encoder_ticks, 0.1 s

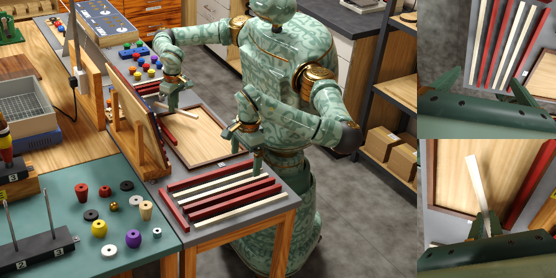R joints 88 37 -74 117 130 -128 2, 442 -136 58, -1 0 -100, 85 53 -1, 15. L joints 101 72 -71 112 151 -139 94, 439 372 157, -2 -1 -100, 1 -100 1, 110. Torso joints 248. Base. Camera 1143 1408 1101, -40 -72 -57, -88 47 3
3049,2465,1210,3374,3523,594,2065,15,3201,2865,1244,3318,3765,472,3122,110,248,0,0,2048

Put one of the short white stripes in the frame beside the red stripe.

3070,2429,1188,3334,3504,621,2150,0,3201,2865,1245,3318,3765,472,3122,110,248,0,0,2048
